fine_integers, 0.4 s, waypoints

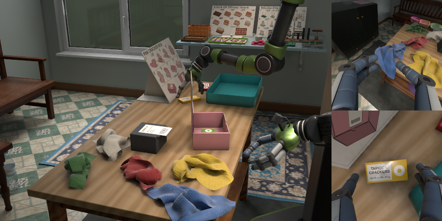R 293 -638 824, 3 -30 -95, -99 -10 0, 126, tips 0 -72 145, 12 71 147, -12 71 146. L 538 266 948, 84 -22 -50, -26 -97 0, 40, tips 0 29 146, 12 -28 146, -12 -28 147. Base. Camera 1105 1034 1466, -35 -86 -37, -92 38 -2
29260,-63767,82444,21645,-19564,3261,12610,0,-7219,14536,1152,7136,14672,-1151,7096,14639,53776,26565,94817,25910,-3412,14984,3965,0,2904,14551,1151,-2751,14630,-1152,-2791,14654,0,0,0

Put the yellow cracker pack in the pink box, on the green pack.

29107,-63821,79582,21612,-19560,3299,12610,0,-7214,14541,1152,7170,14678,-1152,7122,14617,53752,26496,94858,25908,-3423,15000,3993,0,2835,14555,1152,-2759,14586,-1152,-2739,14611,24,-44,0
